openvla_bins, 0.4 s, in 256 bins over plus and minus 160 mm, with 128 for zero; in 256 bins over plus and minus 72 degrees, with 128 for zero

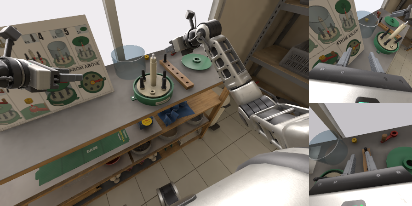R 76 -248 601, -45 -11 89, 83 -41 37, 29. L -267 -91 421, 38 -17 91, 89 35 -31, 52. Base. Head -23 49. Camera 415, 0 -65 -76

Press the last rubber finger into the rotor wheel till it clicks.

122 120 165 129 131 131 67 128 128 128 128 128 128 120 128 128 128 128 128
